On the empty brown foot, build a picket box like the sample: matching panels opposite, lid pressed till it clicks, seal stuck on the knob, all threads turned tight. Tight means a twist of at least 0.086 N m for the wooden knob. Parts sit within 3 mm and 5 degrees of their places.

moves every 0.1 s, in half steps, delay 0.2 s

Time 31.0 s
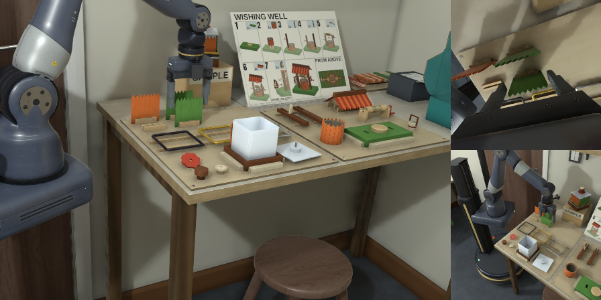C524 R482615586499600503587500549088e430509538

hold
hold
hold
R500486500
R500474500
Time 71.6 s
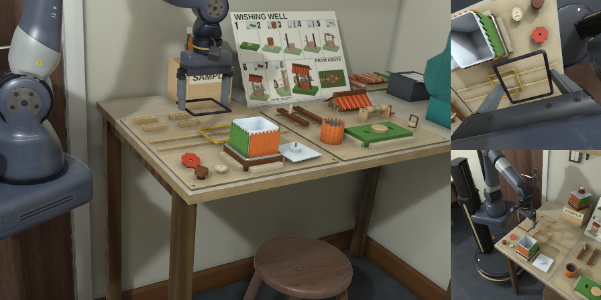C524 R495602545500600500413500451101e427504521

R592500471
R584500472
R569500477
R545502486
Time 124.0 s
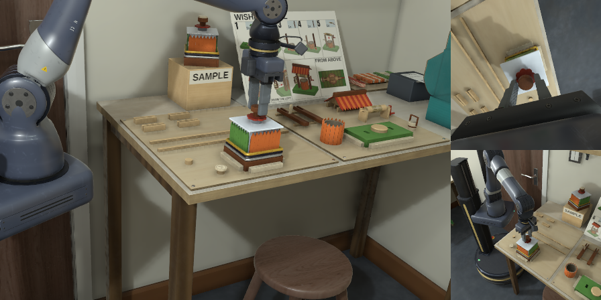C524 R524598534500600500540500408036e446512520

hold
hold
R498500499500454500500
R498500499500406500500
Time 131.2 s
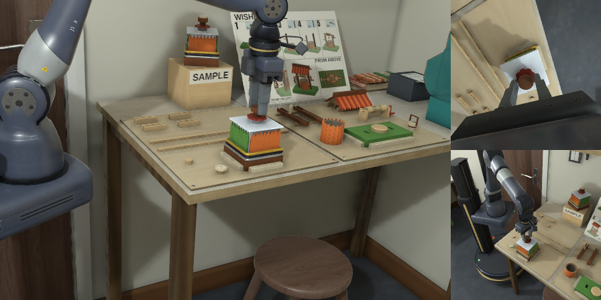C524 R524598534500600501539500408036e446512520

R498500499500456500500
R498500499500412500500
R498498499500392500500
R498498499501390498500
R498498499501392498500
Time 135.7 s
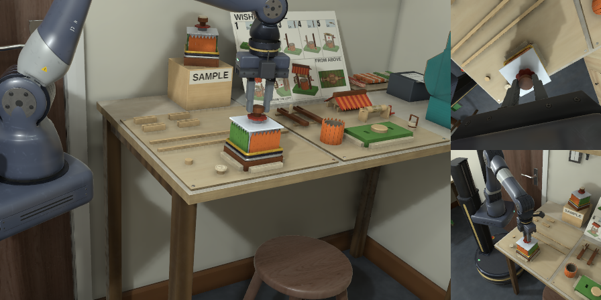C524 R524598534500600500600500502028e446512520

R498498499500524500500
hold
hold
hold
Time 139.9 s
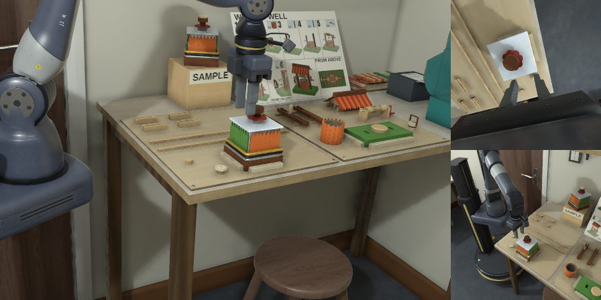C524 R514600523501600500550500413035e437507515

R468578465500492500500
R475566472500492500500
R483544482
R489526488500498500500
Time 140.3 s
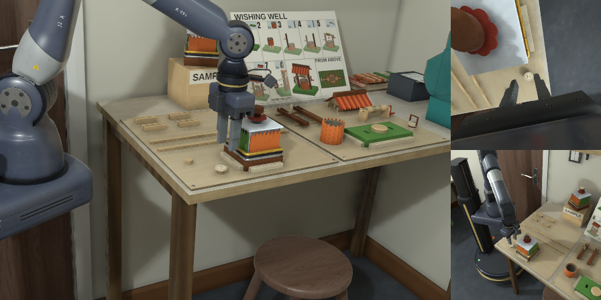C524 R507616515500600500556500417035e439508513

R494510494
hold
hold
hold
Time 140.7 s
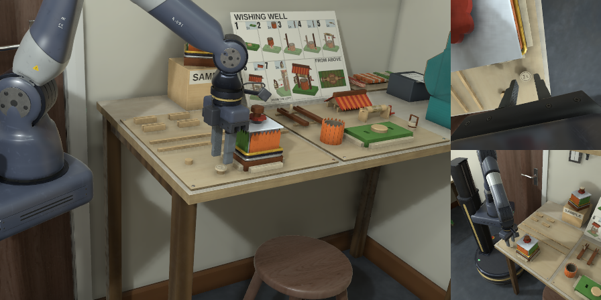C524 R506620513500600500556500417035e440509513

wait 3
R500510500
R499522502
R497526501
R497520501
R500512500
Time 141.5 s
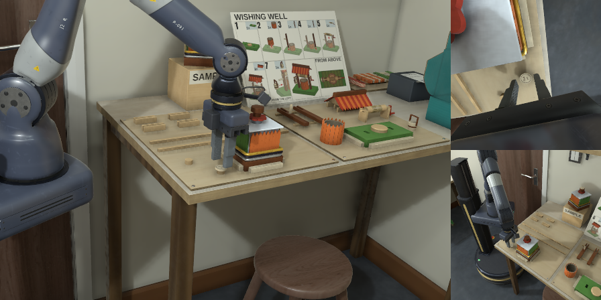C524 R506624514500600500556500417035e442510513

R500506500
hold
hold
R500498500500500500480
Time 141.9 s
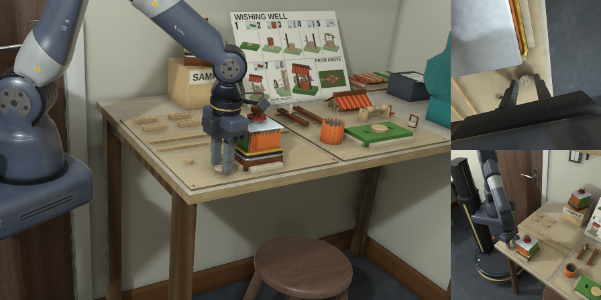C524 R506626514500600500556500417035e444510513

hold
hold
hold
hold
hold
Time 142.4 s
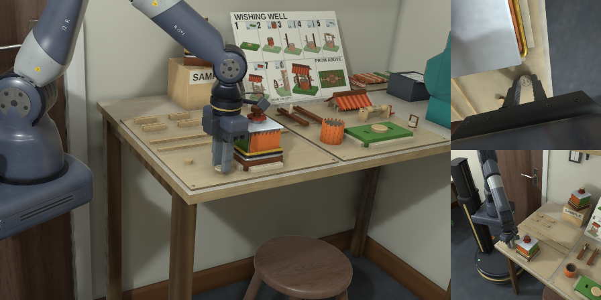C524 R506625514500600500556500417025e444510513

R500488500
R502472501
R506446509
R514426519
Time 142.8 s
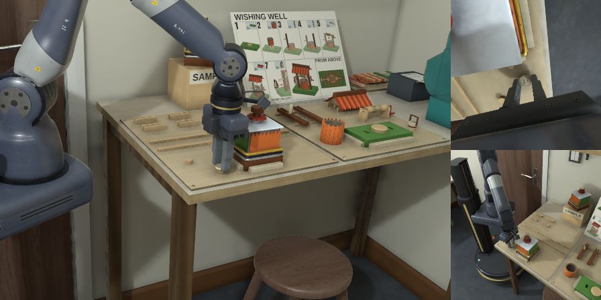C524 R506623514500600500556500417025e442509513

R525414528
R531414534
R535416539
R535424541
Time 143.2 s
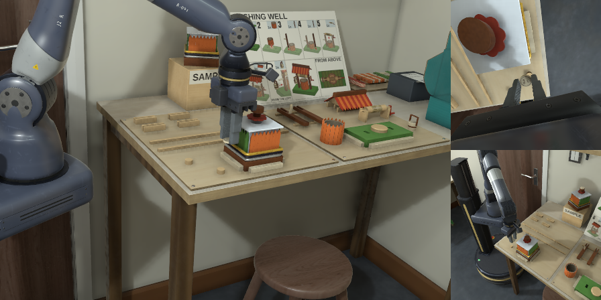C524 R511605519500600500556500417025e437507514

R535442541
R535460539
R535480539500502500500
R531496536
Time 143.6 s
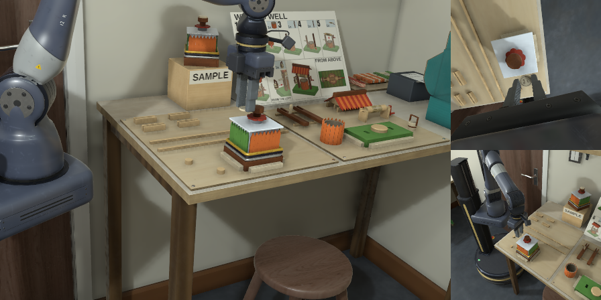C524 R519592528500600500556500417025e439508517

R523504527
R515508517
hold
hold
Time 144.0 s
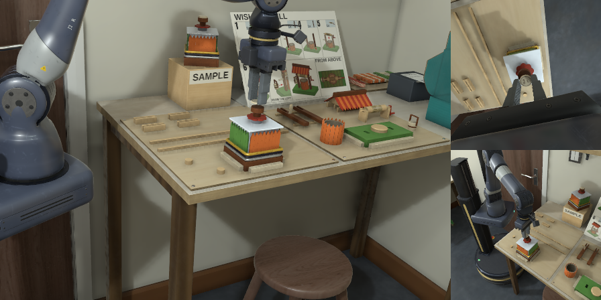C524 R524592534500600500556500417025e444511520

R498498499
hold
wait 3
R498504499
R498508499
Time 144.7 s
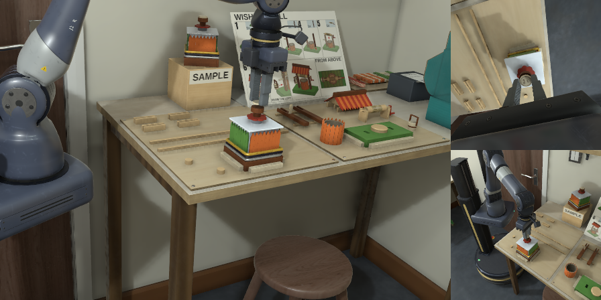C524 R524593534500600500556500417025e445511520

R498510499
R498508499
hold
R498500499500500500510
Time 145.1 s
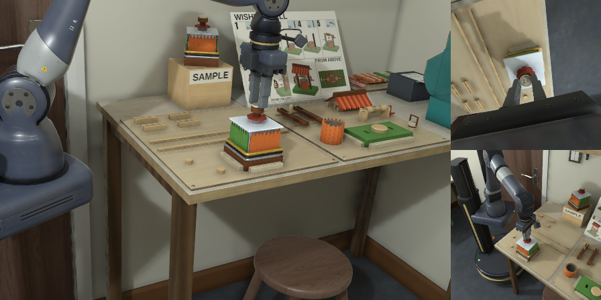C524 R524595534500600500556500417025e445511520

R500500500500500500505
hold
hold
hold
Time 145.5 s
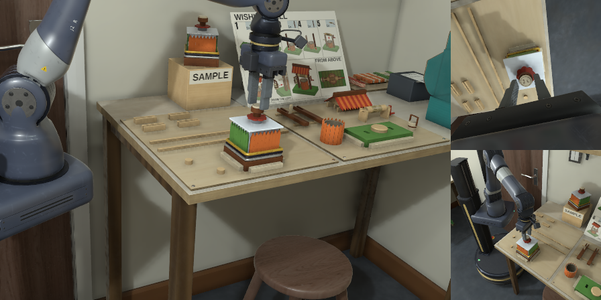C524 R524595534500600500556500417030e445511520

R498496499
R498492499
R498490499
R498490499
hold
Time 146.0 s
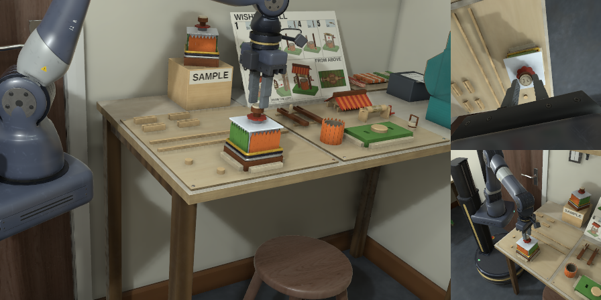C524 R524594534500600500556500417030e445511520

hold
R499500502500500500484
hold
hold
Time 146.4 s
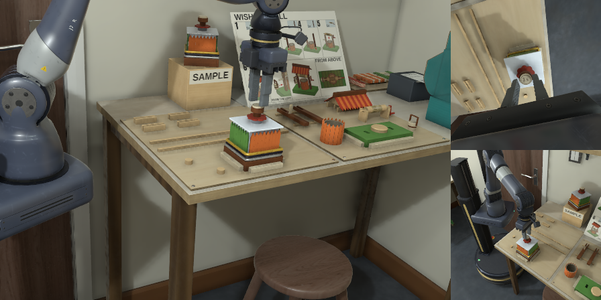C524 R524593534500600500556500417025e444511520

hold
hold
R498502499
R498506499
R498508499
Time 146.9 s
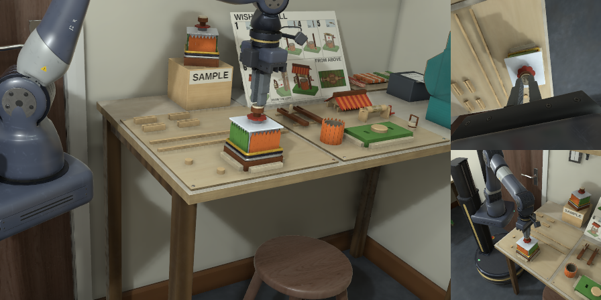C524 R524593534500600500556500417014e445511520

R498506499
hold
R500504500
hold
hold
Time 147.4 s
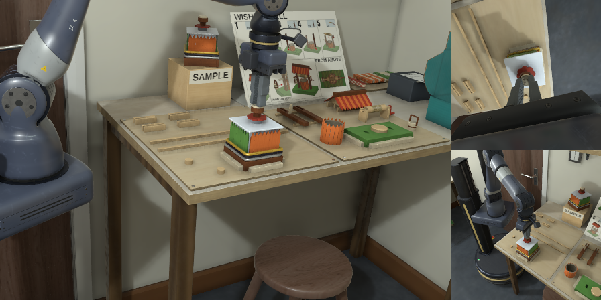C524 R524594534500600500556500417014e445511520

R498492499
R498478499500500500540
R498458499500500500540
R494446498500500500540
R479450496500500500537
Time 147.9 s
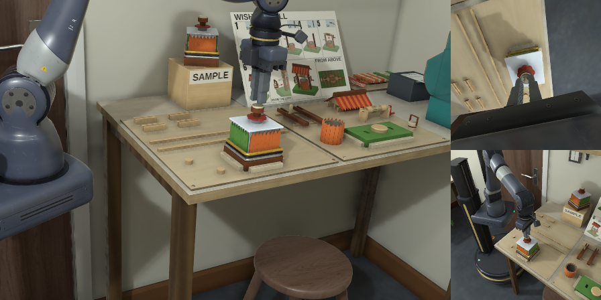C524 R524589534500600500556500417023e443511520

R458458492
R436466488
R420464485
R414464483
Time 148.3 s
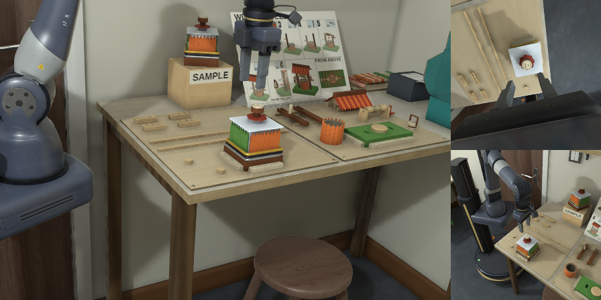C524 R516580533500600500556500417059e434506518

R414466483
R428472487
R443476490
R460484492
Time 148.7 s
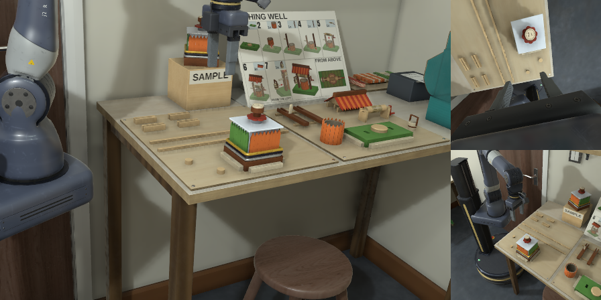C524 R498573529501600500556500417060e416501515

R477492495
R489496498
hold
hold
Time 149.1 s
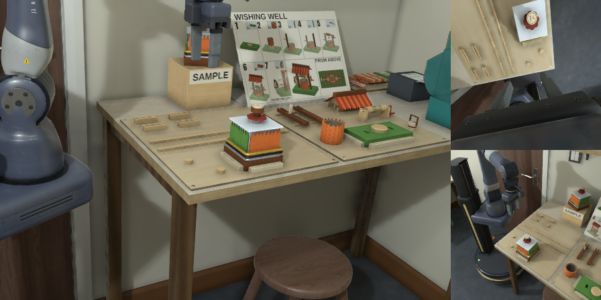C524 R492571528500600500556500417060e410500514

hold
hold
hold
hold
